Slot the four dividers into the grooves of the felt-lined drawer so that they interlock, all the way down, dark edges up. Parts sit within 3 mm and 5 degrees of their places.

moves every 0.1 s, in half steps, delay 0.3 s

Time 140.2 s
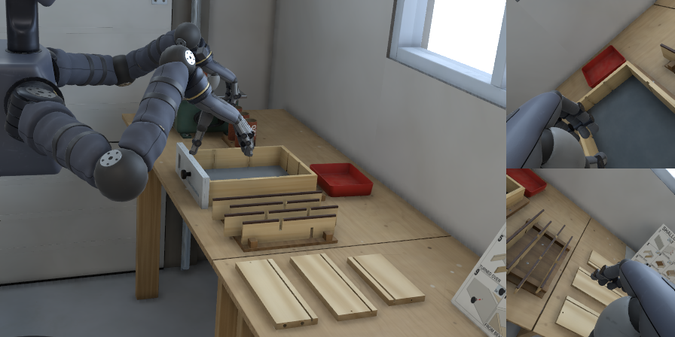C521 R486635625500600500597500525096t515488623i521606624m504606625r487607622l472604602e443624549 L486644744500600500403500475022t515472625i521435626m504435625r488435622l472433609e410633786

L500500498t500498500i500500499m500501500 B500500432
Li500499500 B500500428
Lm500499500 B500500425
B500500424
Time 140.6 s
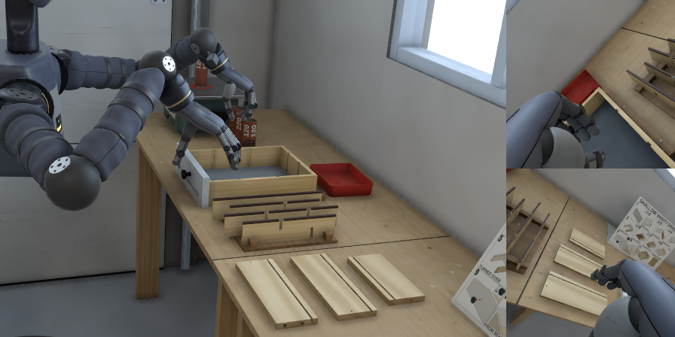C521 R477635602500600500600500507096t515488623i521606624m504606625r487607622l472604602e420624535 L499643719500600500400500493014t515468623i521439624m504438625r488437622l472434609e432633774

B500500425
B500500429
B500500434
B500500441
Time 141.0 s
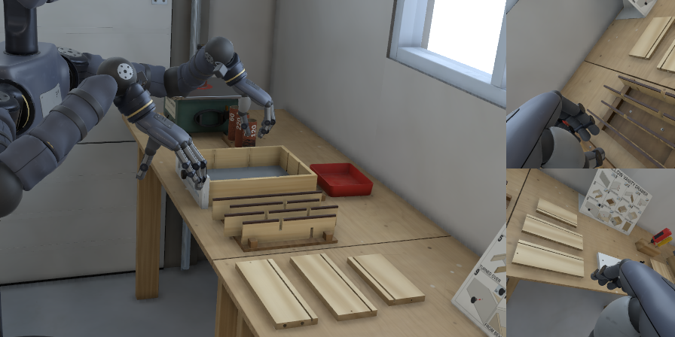C521 R460635576500600500599500484096t515488623i521606624m504606625r487607622l472604602e390624524 L508644684500600501401500516017t515469624i521437625m504437625r488437622l472434609e456633754

B500500450
B500500461
B500500472
R501498504 L501500504 B500500484
